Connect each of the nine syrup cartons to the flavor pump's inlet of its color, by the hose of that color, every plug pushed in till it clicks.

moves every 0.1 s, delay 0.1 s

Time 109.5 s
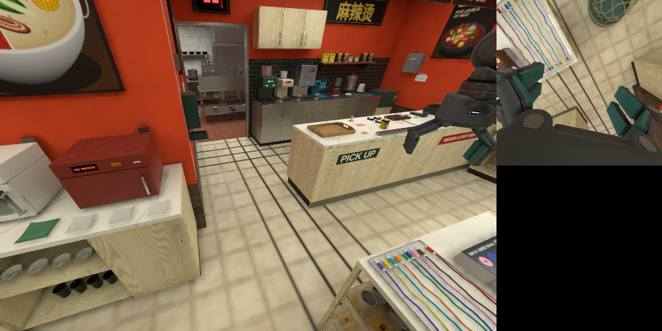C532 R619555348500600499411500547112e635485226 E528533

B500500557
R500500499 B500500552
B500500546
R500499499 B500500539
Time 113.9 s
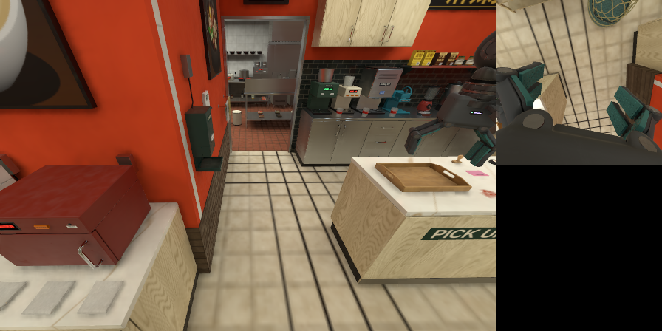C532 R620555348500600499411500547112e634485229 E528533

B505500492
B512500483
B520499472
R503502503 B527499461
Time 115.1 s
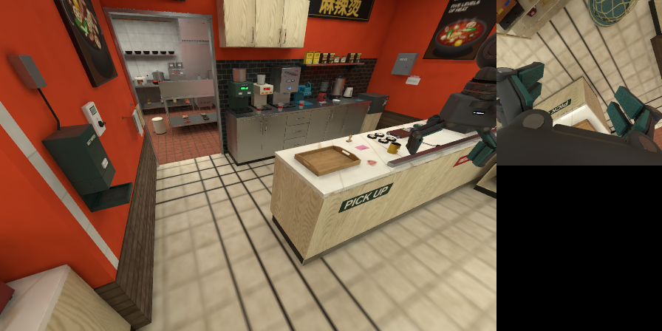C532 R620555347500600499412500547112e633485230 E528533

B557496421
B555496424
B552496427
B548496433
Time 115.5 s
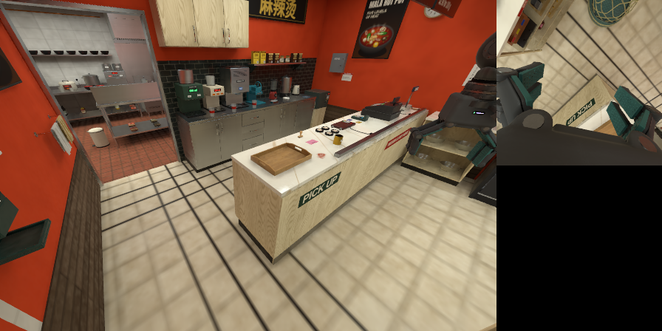C532 R620555347500600499411500547112e633485230 E528533

B544497441
R497499499 B538498450
B531498457
B525498465
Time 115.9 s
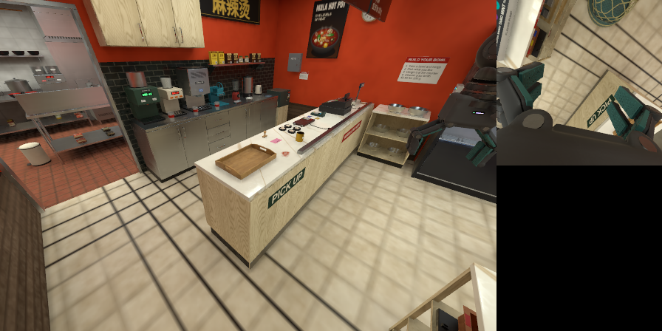C532 R620555348499600499411500547112e634485229 E528533

B517499477
R498499499 B509499488
R496499501 B504499495
B506499498
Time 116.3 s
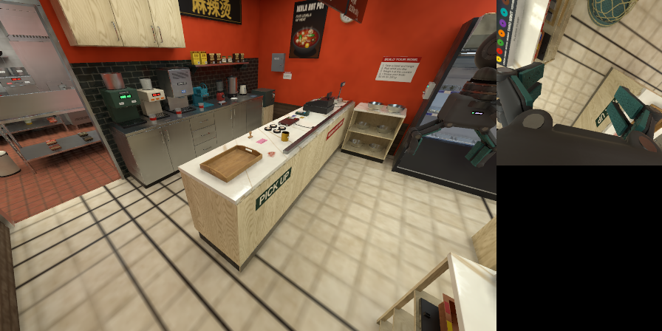C532 R620556348499600500411500547112e634485229 E528533

B513499498
B521499499
B528499502
B534499505
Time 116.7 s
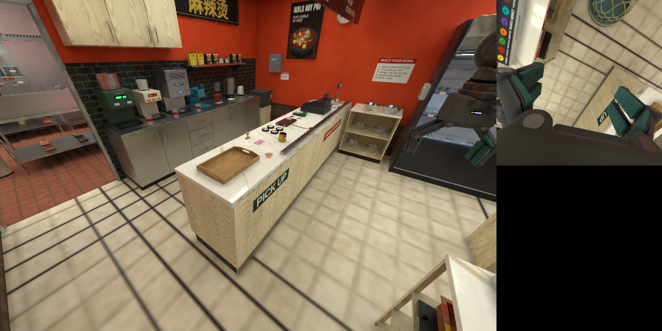C532 R620555348500600500412500547112e634485229 E528533

B541500506
B547500506
B552500505
B557500505
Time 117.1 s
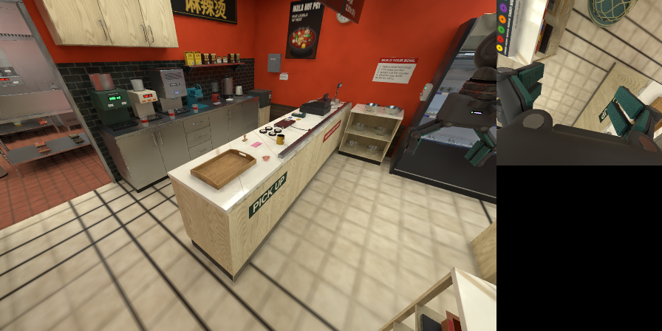C532 R620555348500600500411500547112e634485227 E528533

B560500505
B563501505
B565501505
R499500502 B566501503
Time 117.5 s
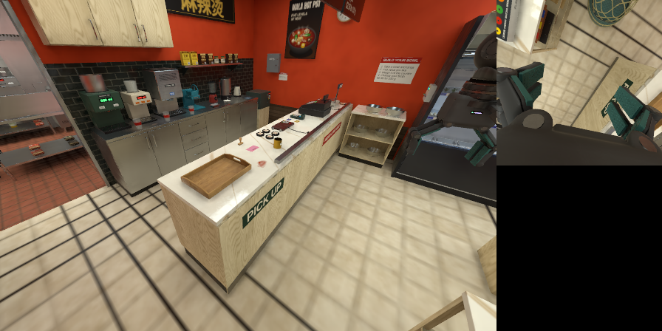C532 R619555348500600500411500547112e633485226 E528533

B567501501
B565501501
B564501501
B560501500
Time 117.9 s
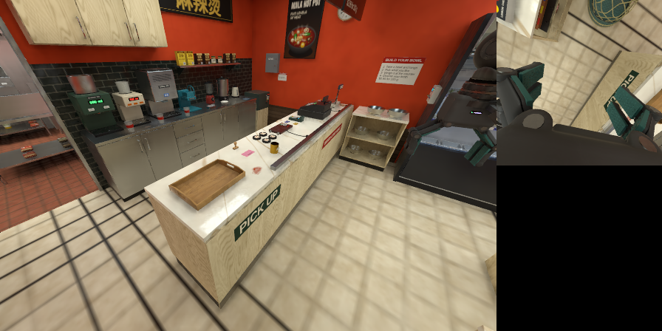C532 R620555348500600499411500547112e633485226 E528533

B558501499
B553501499
B548501499
B542501498
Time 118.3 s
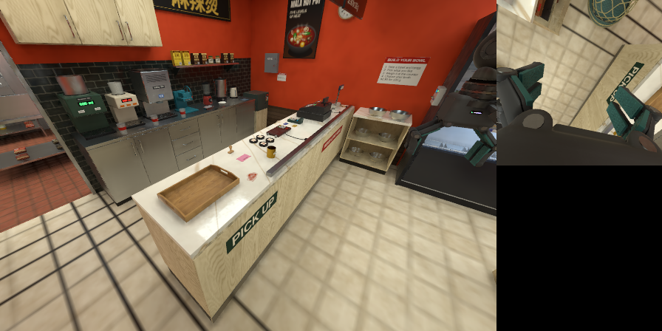C532 R620555348500600499411500547112e633485227 E528533

B536500498
B530500498
B523500500
B515500500
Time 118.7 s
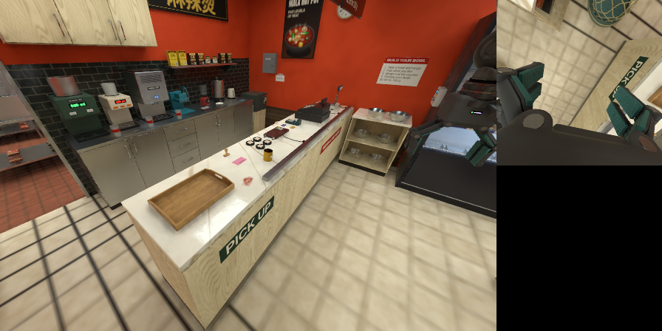C532 R620555348500600499411500547112e634485228 E528533

hold
B501500497
B500500492
B500500485
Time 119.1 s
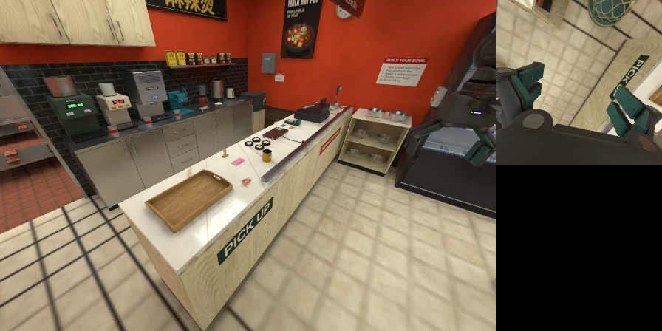C532 R620555348500600499411500547112e635485230 E528533

B500500478
R501501500 B500500470
B500500463
R500498497 B499500456
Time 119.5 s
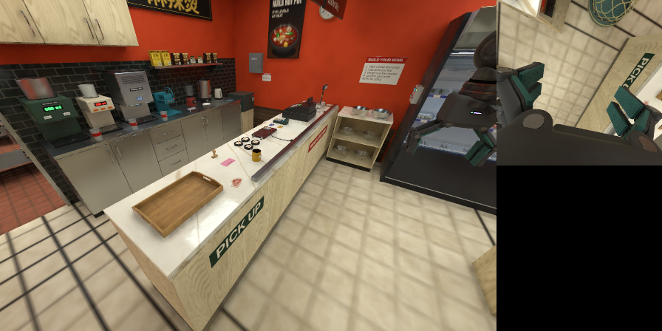C533 R620555348500600499411500547112e634485231 E528533

B499500451
B500500444
B500500438
B500500434
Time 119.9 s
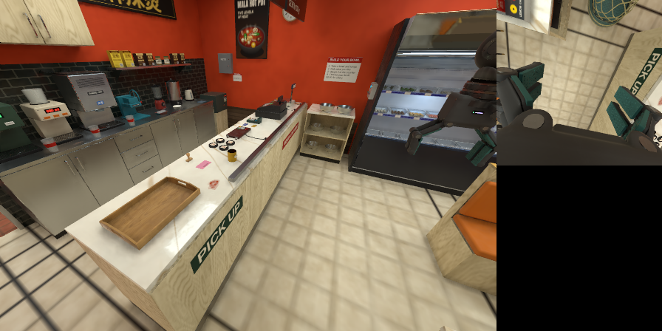C532 R620555348500600499411500547112e635485232 E528533

R500500498 B500500430
B500500425
R499499499 B500500423
B500500421
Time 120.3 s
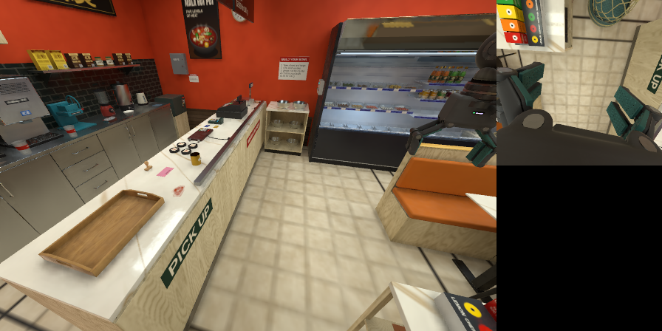C532 R620555347500600500411500547112e634485233 E528533

B500500417
B500500416
B500500415
B500500416
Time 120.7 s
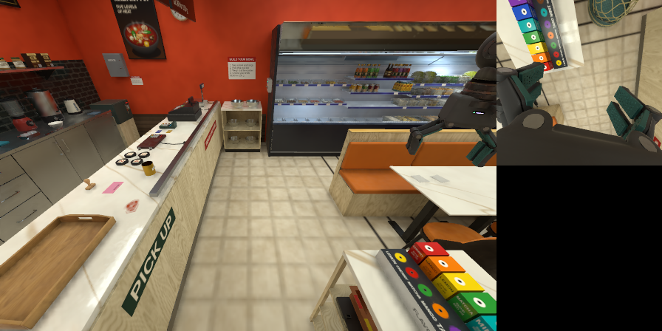C532 R620555347500600500411500547112e634485233 E528533

B500500416
B500500417
B500500419
B500500421
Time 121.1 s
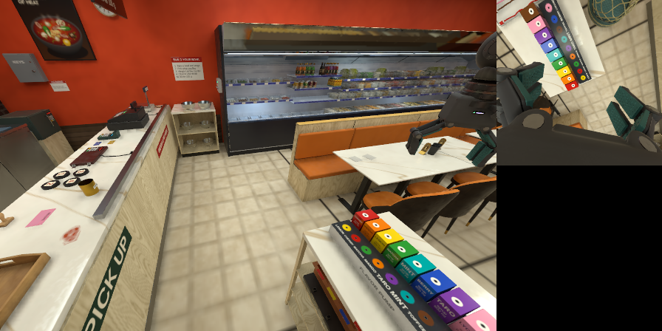C532 R620555347500600500411500547112e634485233 E528533

B500500424
B500500428
B500500432
B500500438
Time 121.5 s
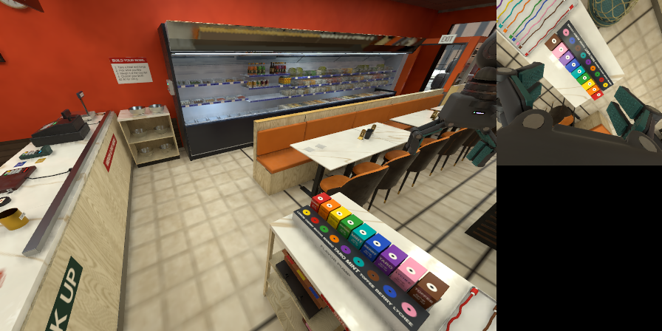C532 R620555347499600500411500547112e634485233 E528533

B500500443
R498500501 B500500449
B500500455
B500500461
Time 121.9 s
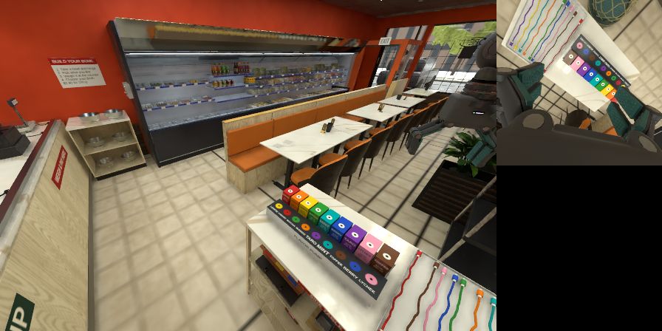C532 R620555348500600500411500547112e635485231 E528533

R499500501 B500500468
B500500474
R498500502 B500500482
B500500489
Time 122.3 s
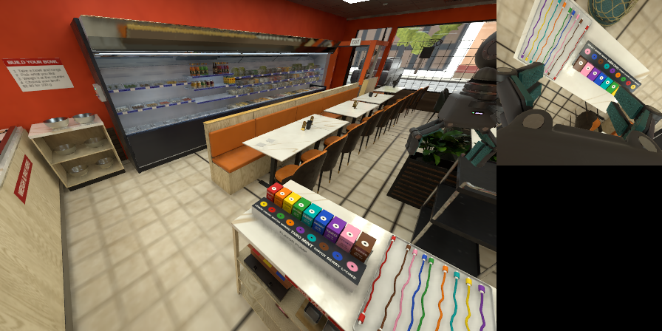C532 R620555348500600500411500547112e635485230 E528533

hold
hold
hold
hold
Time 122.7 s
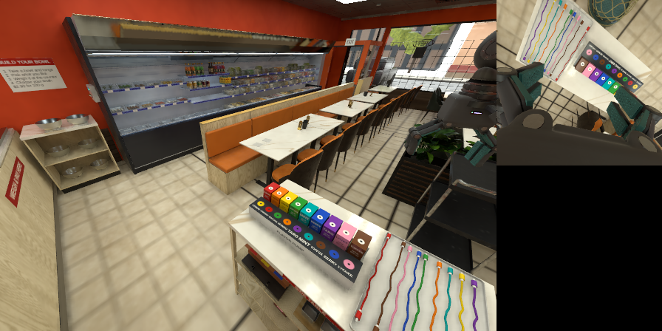C532 R620555348500600500411500547112e635485229 E528533

hold
E488504
E461513
E427525
E398535
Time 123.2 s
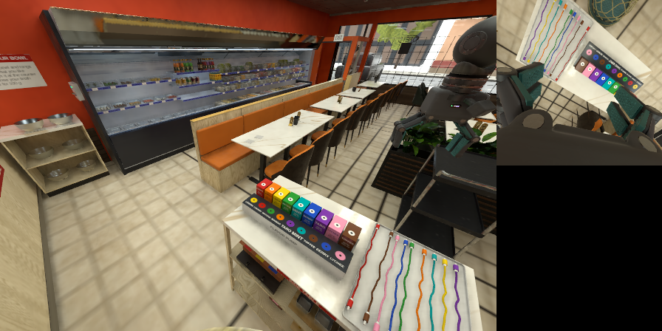C534 R609555358500600500408500539112e634484241 E523534

E385539
E390537
E413529
hold
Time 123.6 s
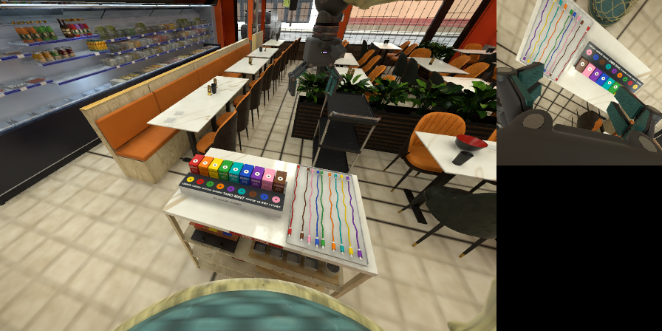C543 R538551396500600499400500493112e613481303 E496543

hold
hold
hold
hold
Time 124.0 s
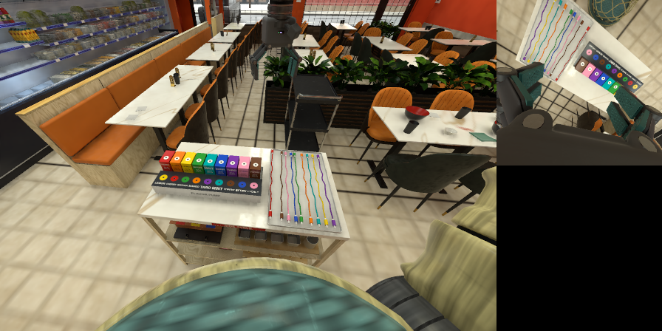C546 R517550401500600499402500480112e603480318 E489546

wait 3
R498501499500500501500
R495502499500500502500
R492504498499501504500
R488507497498501506500
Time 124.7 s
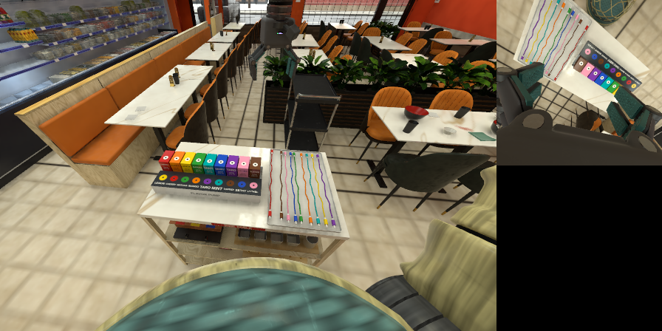C546 R515551401498600499402498481112e603480318 E489546

R484509496498502508500
R481510496497502511500
R478510495497503513500e507509506
R474511493496504514500e507509506
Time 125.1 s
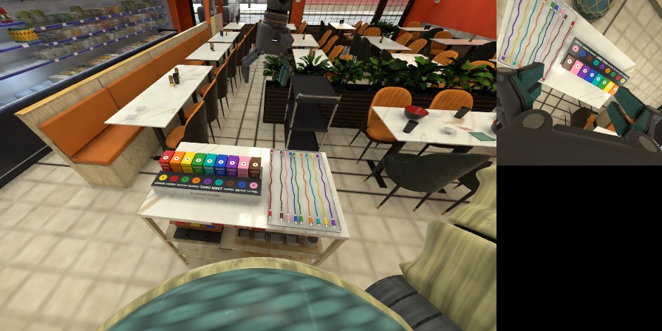C546 R508555399485599496403484484112e605483321 E489546

R471510492495505516500e509512507
R469509492495506518500
R467507492494508519500
R467505492492509520500
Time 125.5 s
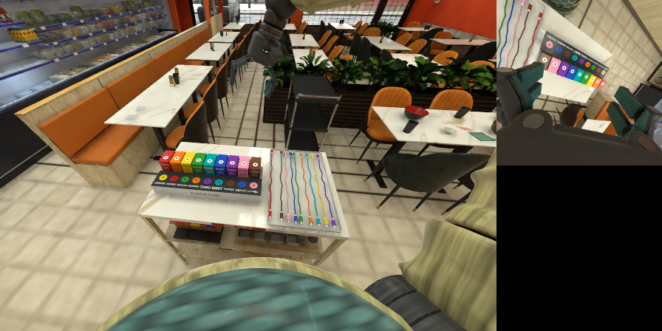C546 R496559396461592491408461494112e609488324 E489546

R467502493491510522500e515519509
R468500494490512523500
R469497496489515523500
R472494499488517523500
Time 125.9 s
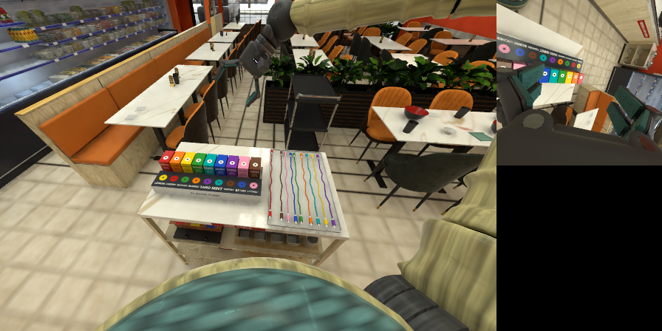C546 R482560393434574489425435515112e614496328 E489546

R476492503486518523500e517525507
R480492506484519522500
R485492510483521521500
R491494514482523520500
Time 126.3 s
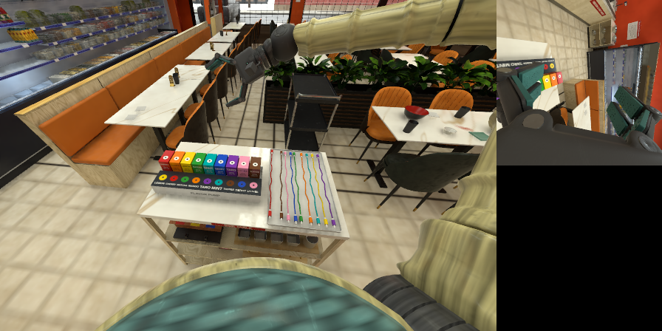C546 R472557395412548497457423548112e620505331 E489546

R498496518481524519500
R505501521479525518500e521530503
R511507523478526517500e520530502
R516514523477527515500
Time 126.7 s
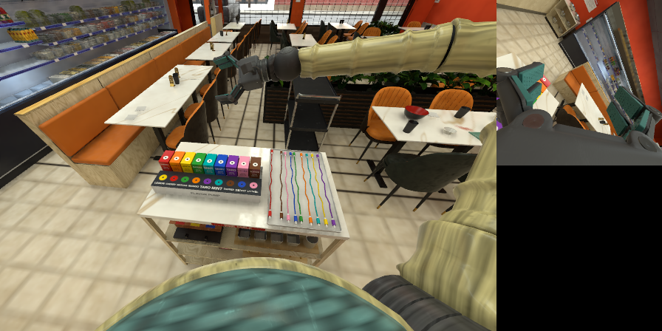C546 R472556403405526520499436577112e628517333 E489546

R521520522476527512500
R527527520475527510500
R530533515475526508500e518529497
R533541510474526506500e518530496
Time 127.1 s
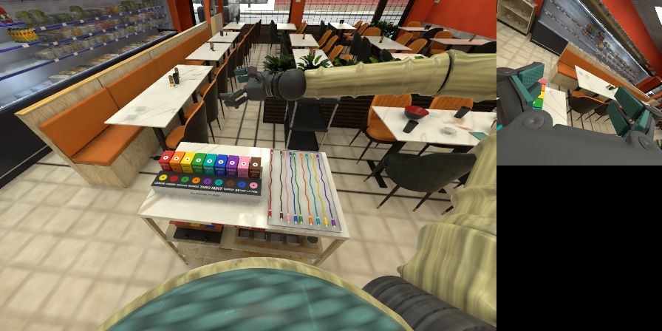C546 R482566412415523548541470586112e636529333 E489546

R536546505473525504500e517528495
R538549499473524502500e516525493
R538551491474523500500e514524493
R538553483474522498500e514522492
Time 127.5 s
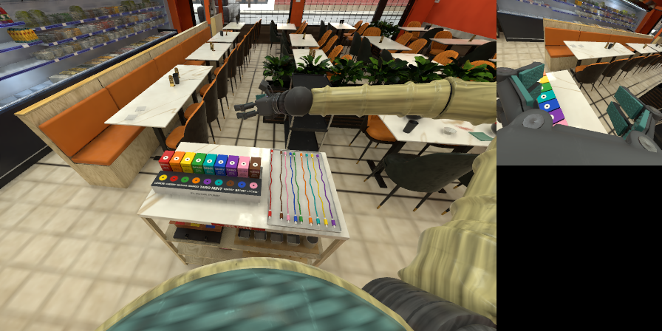C546 R498586413435541563571506570112e643541330 E489546

R538552477474521497500e513519491
R537550471475519495500e512518491
R535548466476517494500e511517491
R534544462476516493500e511515491
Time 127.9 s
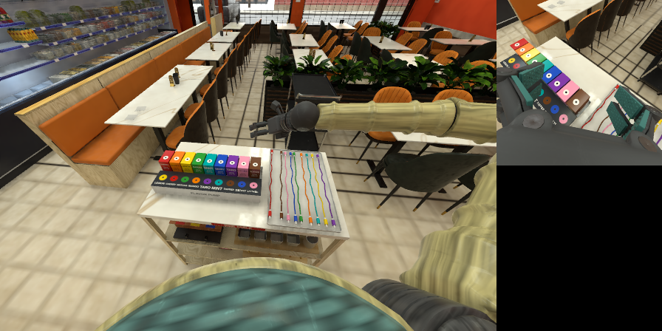C546 R515609403456568559589523540112e650551326 E489546

R533539458477514493500e510515490
R531534457478512492500e510512490
R529529457480511492500e508512491
R526525457481509491500e508510492
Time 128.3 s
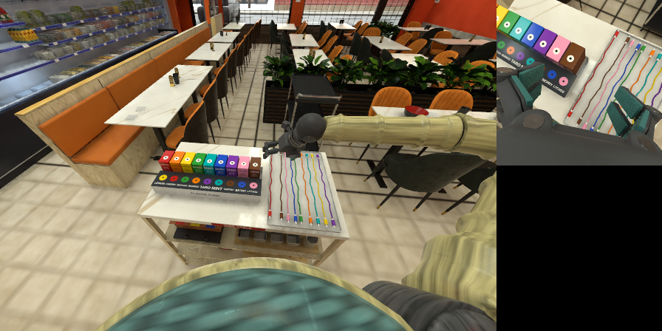C546 R529625385474588540597522513112e655558321 E489546

R524520458482508492500e505510493
R522517460484507492500e504509494
R520513464486506492500e505506494
R517510468487505493500e503506496
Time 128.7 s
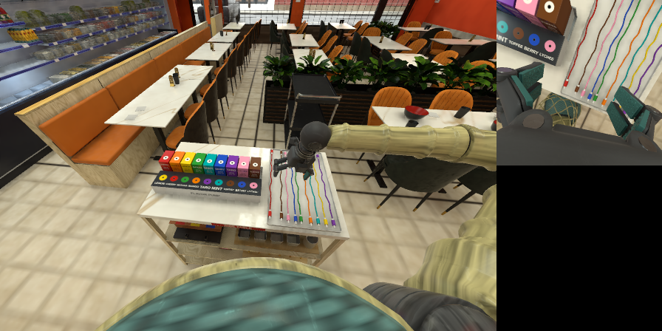C546 R540634367489597520599512497112e659563317 E489546

R514507472489503494500e503505496
R512505477491503495500e503504496
R510503481492502496500e503503496
R507502486494501497500e501501498
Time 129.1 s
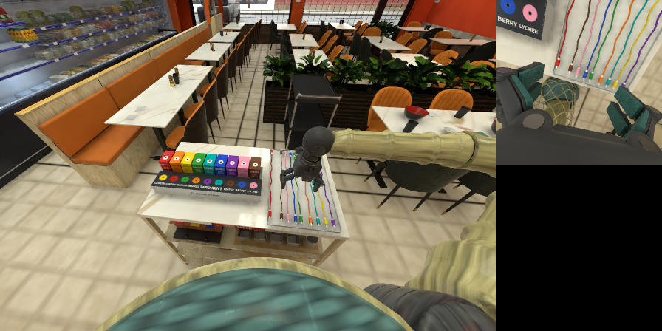C546 R547637355497600505599503490112e661565314 E489546

R504501491496501498500e499501500
R501500495
hold
R499500500
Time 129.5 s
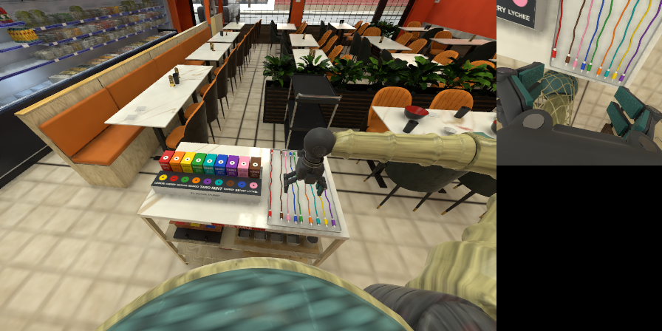C546 R548637351500600500599500489112e661566313 E489546

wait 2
R496504499500500499460
R491511499500500499460
R483521499500500500460
R477529498500499500460
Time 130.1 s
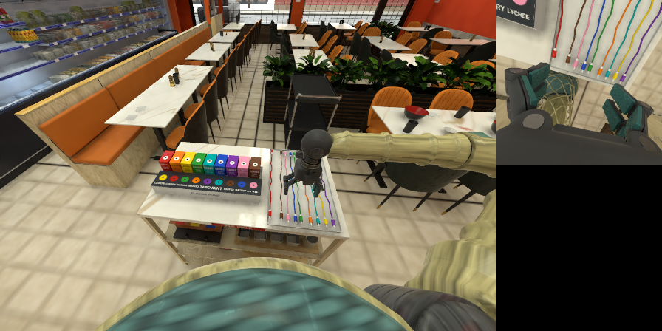C546 R547640351500600500599500489089e660566316 E489546

R472536497500499500460
R468540497500500500471e473513537
R467542497501500501500
R466543497501499501500
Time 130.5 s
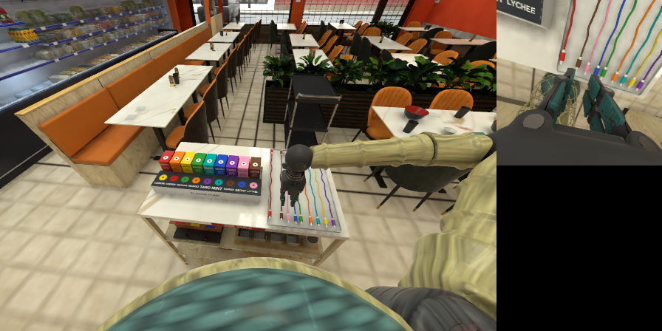C546 R535655350501600499599499490027e650569330 E489546

R470538497
R474532497
R481523498
R489515498
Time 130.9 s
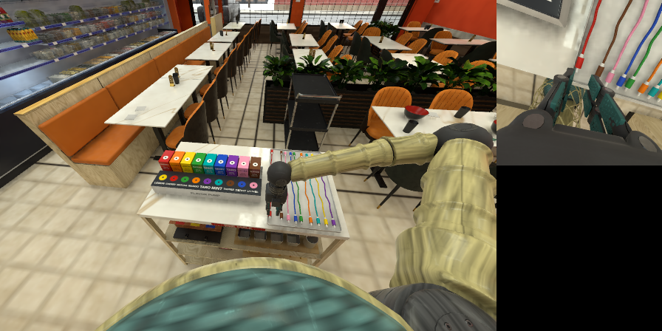C546 R523671349500600500600500491027e636575344 E489546

R495507499
hold
hold
hold
